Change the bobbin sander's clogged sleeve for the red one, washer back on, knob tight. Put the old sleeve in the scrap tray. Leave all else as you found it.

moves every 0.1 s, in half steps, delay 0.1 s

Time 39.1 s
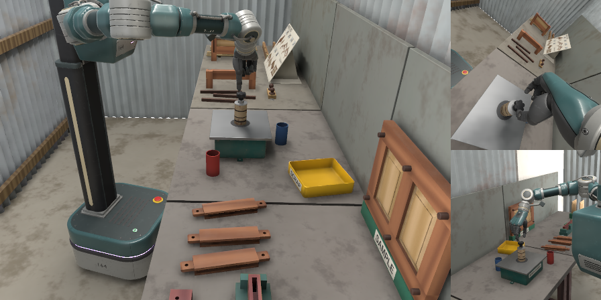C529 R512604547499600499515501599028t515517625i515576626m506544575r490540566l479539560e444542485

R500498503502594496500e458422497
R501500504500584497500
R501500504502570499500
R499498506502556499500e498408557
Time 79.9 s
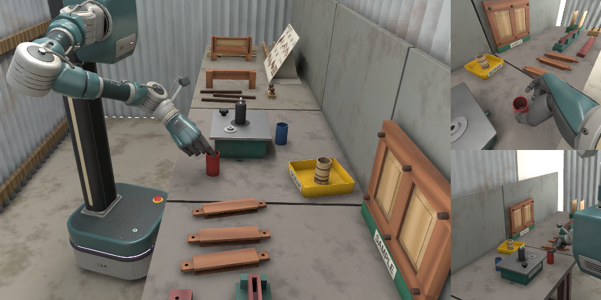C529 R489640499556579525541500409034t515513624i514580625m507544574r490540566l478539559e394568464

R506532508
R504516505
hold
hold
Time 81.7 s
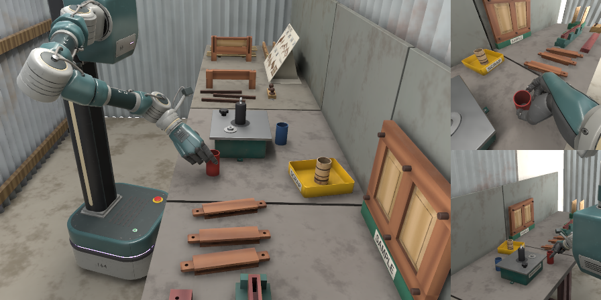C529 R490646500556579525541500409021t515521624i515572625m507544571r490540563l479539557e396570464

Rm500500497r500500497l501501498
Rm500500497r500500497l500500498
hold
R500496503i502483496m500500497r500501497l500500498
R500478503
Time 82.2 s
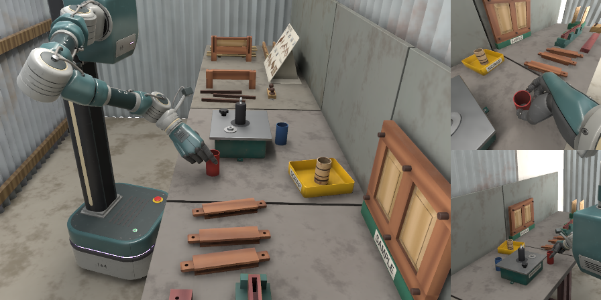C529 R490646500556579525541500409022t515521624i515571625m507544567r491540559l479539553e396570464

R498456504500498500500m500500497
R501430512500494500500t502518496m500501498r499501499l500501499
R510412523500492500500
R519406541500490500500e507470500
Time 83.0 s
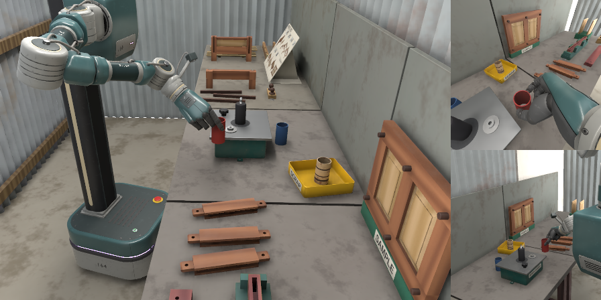C529 R496619512553579531550500413022t515521624i514571625m507545563r490542556l478541551e401562464

R540436585500490500500
R541438587500490500500
R540440585500488500500
R538442579500488500500e572462528
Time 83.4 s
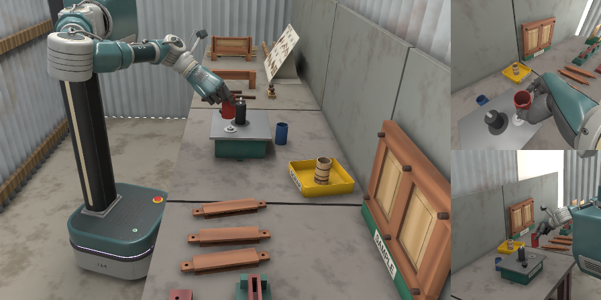C529 R504606529551579535556500417022t515521624i514571625m507545563r490542556l478542551e418558468

R535448574500490500500e569460530
R529460561499492498500e555468529
R521476547
R511506527500496500500
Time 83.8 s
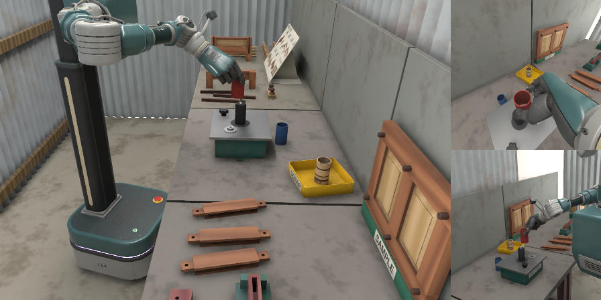C529 R511597542549579537562500421022t515521624i514571625m507545563r490542556l478542551e430552474

R505522514
R502536506
R500534503t500517496r500501500
R500522503
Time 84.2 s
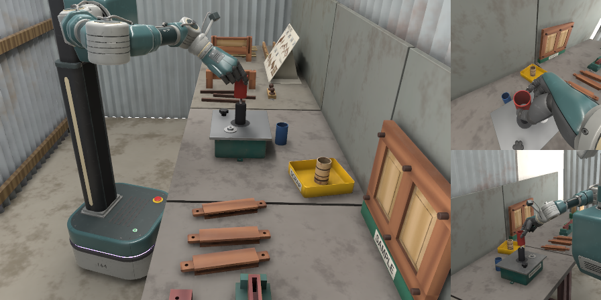C529 R513602545548579538562500422022t515521624i514571625m507545563r490542556l478542551e432555475

hold
hold
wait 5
R498500504
R498504504
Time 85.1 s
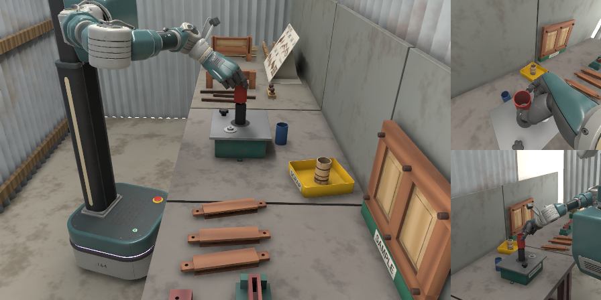C529 R513604545548579538562500422022t514521624i514571625m507545563r490543556l478541551e432556475

R498508504
R498510501
R498510501
R498510501
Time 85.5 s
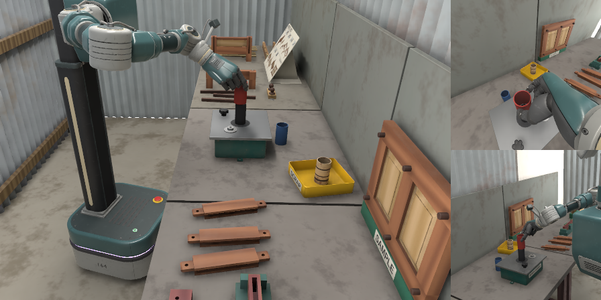C529 R512606545548579538563500422022t514521624i514571625m507545563r490543556l478541551e433557475

R500510503
R500508503
hold
hold
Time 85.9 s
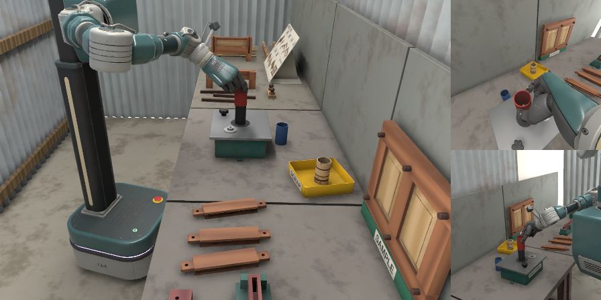C529 R513607545548579538563500422022t514521624i515571625m507545563r490543556l478541551e433558475

R497512502t503527492i504474491m500500501l500500501
R497524502t504537487i506465486e502508499
R497542502t504537486i506464485
R497560502t502537486i506465486
R498570501m500500499l500500499
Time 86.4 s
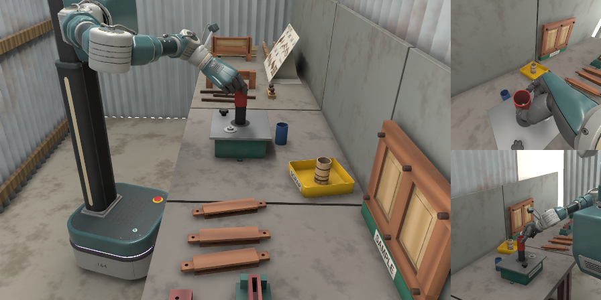C529 R512611545549578538562499422020t517522624i516570625m507545563r490543556l478542552e433561476

R497568502t500536486e504534505
R497566502e504530505
R497560502e504526505
R497544502e502520503
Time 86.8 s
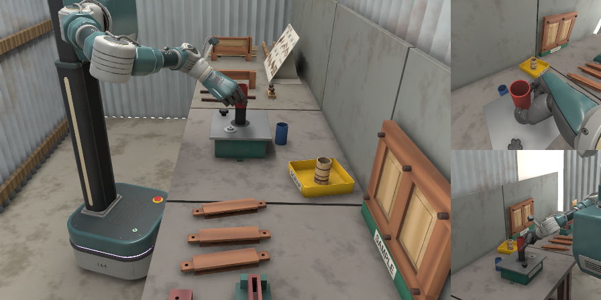C529 R513621545549578539563499422020t518522624i515570625m507545562r490543556l478542551e433566476

Re501512502
hold
hold
hold
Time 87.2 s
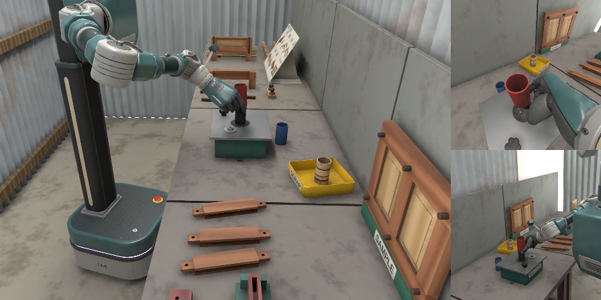C529 R512624545549579538562499422017t517524623i515568624m507545562r490543556l478542551e434567476

R498512504
R498516504
R498520504t500534487
R498522504
R500500503500500500500t502534487
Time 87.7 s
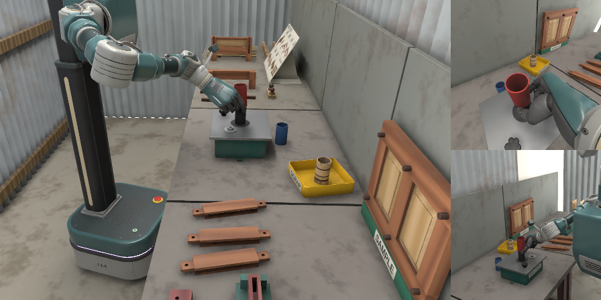C529 R512624545549578538562499422017t517524623i515568624m507545562r490543556l478542551e434568476

R500498503500500503500
hold
hold
hold
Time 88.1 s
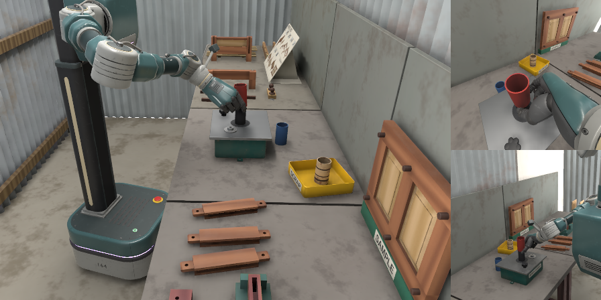C529 R512624544549579538562499422017t516524623i515568624m507545562r490543556l478542551e434567476

hold
R499500506t502527491i505475491
Rt500509498i501491498
Rt500499500i499500500
R499500506t500499500i499501500
Rt500498500i500501500
Rt500498500i500501500
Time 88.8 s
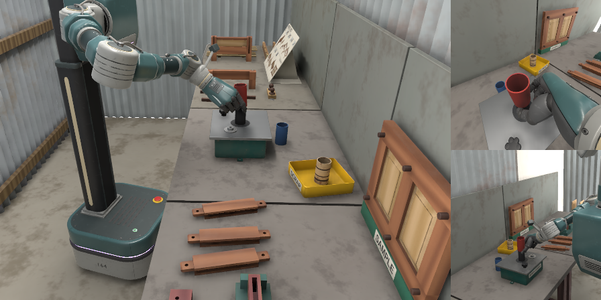C529 R512624545548579538562500422020t516522624i514571625m507545562r490543556l478542551e434567477

Rt500494500i500504500m500500502r500499501l500499501
Rt499490500i500512500m500499506r500498504
Ri501512500m500499508l500499504
Ri501506500m500499507r500499507l501499503
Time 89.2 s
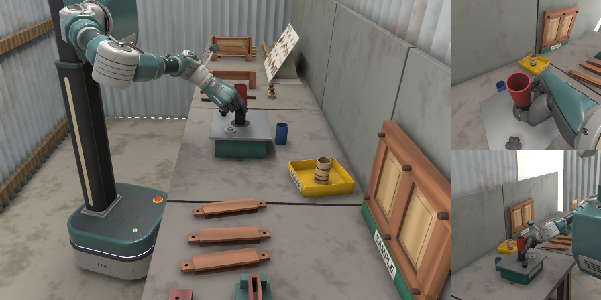C529 R512624545548579538562500422032t516515624i514579625m507544566r490541559l478541552e434567477

Rt499498501m500500505l501499506
Rm500500504r500500504
R498496501r500500502l500500503
R498484504l500500502
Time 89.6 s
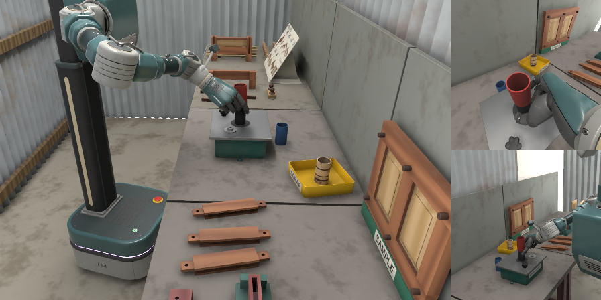C529 R512624545548579538562500422037t515511624i515582625m507543573r490541565l478539558e434567477

R498468504r500500501
R498444507e499466496
R496430508
R495432509
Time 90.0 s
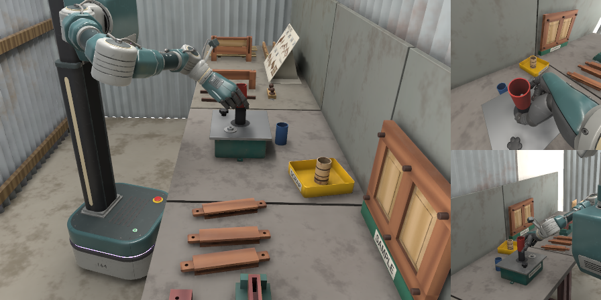C529 R512617545548579538562500422036t515511625i515582625m507543574r490541566l478539559e434562476

R496448508
R498472504
R500488503
hold
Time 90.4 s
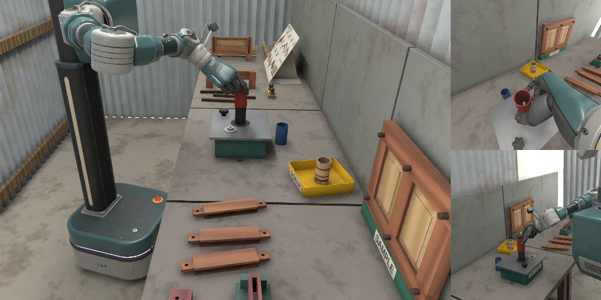C529 R512608546548579538562500422036t515511625i515582625m507543574r490541566l478539559e433559476

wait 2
Rt501504500i500495501
hold
Rt500504500i499495500
Rt500504500i500495500
